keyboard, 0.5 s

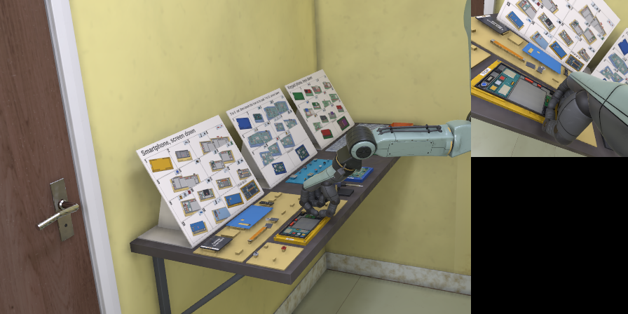R 187 637 1452, 0 100 0, -77 0 63, 0, tips 22 47 126, 25 67 129, 8 53 86, -13 48 76. Base. Camera 649, -2 29 96, 100 9 0

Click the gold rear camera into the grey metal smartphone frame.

> a1 r8 thumb 0 -3 2 index -1 4 3 middle 0 0 4 ring 0 0 5
